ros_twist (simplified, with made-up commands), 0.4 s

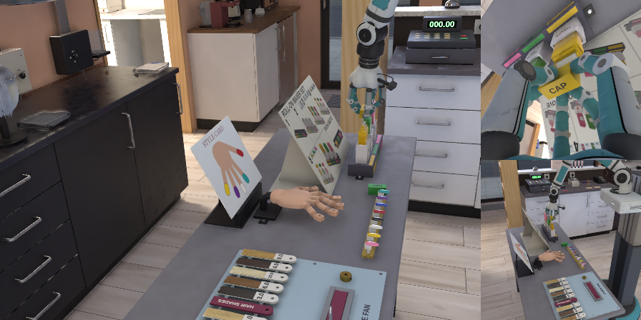R 515 -284 209, 10 -14 -98, 99 12 9, 18, tips 0 -20 146, 30 -10 146, 8 14 145, -7 14 145, -32 -10 146. Base. Camera 134 1234 725, 44 -80 -40, -89 -46 -6

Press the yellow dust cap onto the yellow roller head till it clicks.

twist: {linear: {x: 0.003, y: -0.005, z: -0.003}, angular: {x: 0.00, y: 0.00, z: 0.00}}
gripper: {position: 0.003}
thumb: {thumb_x: 0.000, thumb_y: 0.000, thumb_z: 0.000}
index: {index_x: 0.000, index_y: 0.000, index_z: 0.000}
middle: {middle_x: 0.000, middle_y: 0.000, middle_z: 0.000}
ring: {ring_x: 0.000, ring_y: 0.000, ring_z: 0.000}
little: {little_x: 0.000, little_y: 0.000, little_z: 0.000}
cmd_vel: {linear: {x: -0.011, y: 0.014}, angular: {z: -0.004}}
